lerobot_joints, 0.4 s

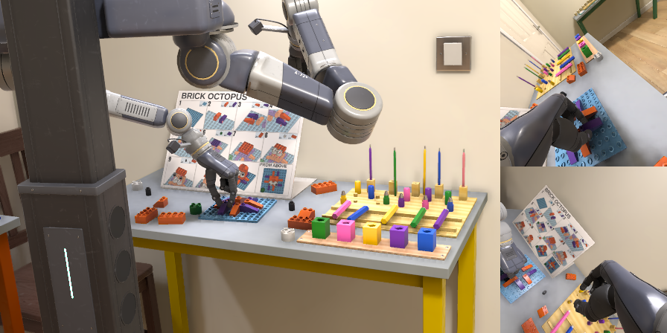R joints 83 70 -55 121 76 -94 16, 398 -319 312, 0 0 -100, 99 17 0, 9, tips 15 30 124, 15 64 126, 6 43 74, -10 40 66, -22 40 59. L joints 12 68 -106 77 92 -37 -34, 400 -105 32, 0 0 -100, 6 100 0, 3, tips 15 -36 124, 15 -62 125, 7 -45 62, -10 -42 56, -22 -42 51. Torso joints 602. Base. Camera -1179 -675 600, 92 29 -27, 28 -96 -7
{"right_j1.pos": 83.0, "right_j2.pos": 69.9, "right_j3.pos": -55.1, "right_j4.pos": 120.7, "right_j5.pos": 76.0, "right_j6.pos": -94.1, "right_j7.pos": 16.0, "right_grip.pos": 9, "right_thumb_x.pos": 14.9, "right_thumb_y.pos": 29.7, "right_thumb_z.pos": 124.5, "right_index_x.pos": 15.4, "right_index_y.pos": 64.0, "right_index_z.pos": 125.6, "right_middle_x.pos": 6.1, "right_middle_y.pos": 43.1, "right_middle_z.pos": 74.2, "right_ring_x.pos": -9.8, "right_ring_y.pos": 40.2, "right_ring_z.pos": 66.0, "right_little_x.pos": -21.6, "right_little_y.pos": 39.6, "right_little_z.pos": 59.3, "left_j1.pos": 11.7, "left_j2.pos": 67.9, "left_j3.pos": -106.2, "left_j4.pos": 77.3, "left_j5.pos": 91.9, "left_j6.pos": -37.3, "left_j7.pos": -34.5, "left_grip.pos": 3, "left_thumb_x.pos": 15.2, "left_thumb_y.pos": -35.9, "left_thumb_z.pos": 124.1, "left_index_x.pos": 15.4, "left_index_y.pos": -61.6, "left_index_z.pos": 125.0, "left_middle_x.pos": 6.6, "left_middle_y.pos": -45.4, "left_middle_z.pos": 62.4, "left_ring_x.pos": -9.7, "left_ring_y.pos": -41.9, "left_ring_z.pos": 56.1, "left_little_x.pos": -21.6, "left_little_y.pos": -41.7, "left_little_z.pos": 51.0, "t1.pos": 601.7, "forward.pos": 0.0, "left.pos": 0.0, "turn_left.pos": 0.0}

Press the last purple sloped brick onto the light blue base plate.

{"right_j1.pos": 83.0, "right_j2.pos": 69.9, "right_j3.pos": -55.1, "right_j4.pos": 120.6, "right_j5.pos": 76.0, "right_j6.pos": -94.1, "right_j7.pos": 16.0, "right_grip.pos": 9, "right_thumb_x.pos": 14.8, "right_thumb_y.pos": 29.1, "right_thumb_z.pos": 124.0, "right_index_x.pos": 15.2, "right_index_y.pos": 63.4, "right_index_z.pos": 125.6, "right_middle_x.pos": 6.1, "right_middle_y.pos": 43.2, "right_middle_z.pos": 74.4, "right_ring_x.pos": -9.8, "right_ring_y.pos": 40.2, "right_ring_z.pos": 66.1, "right_little_x.pos": -21.4, "right_little_y.pos": 39.6, "right_little_z.pos": 59.4, "left_j1.pos": 10.8, "left_j2.pos": 68.3, "left_j3.pos": -106.3, "left_j4.pos": 76.1, "left_j5.pos": 93.7, "left_j6.pos": -37.4, "left_j7.pos": -36.0, "left_grip.pos": 0, "left_thumb_x.pos": 16.1, "left_thumb_y.pos": -45.5, "left_thumb_z.pos": 120.6, "left_index_x.pos": 17.3, "left_index_y.pos": -51.2, "left_index_z.pos": 121.4, "left_middle_x.pos": 6.6, "left_middle_y.pos": -45.6, "left_middle_z.pos": 62.5, "left_ring_x.pos": -9.8, "left_ring_y.pos": -41.8, "left_ring_z.pos": 56.3, "left_little_x.pos": -20.8, "left_little_y.pos": -40.9, "left_little_z.pos": 51.6, "t1.pos": 601.4, "forward.pos": 0.0, "left.pos": -0.1, "turn_left.pos": 0.0}
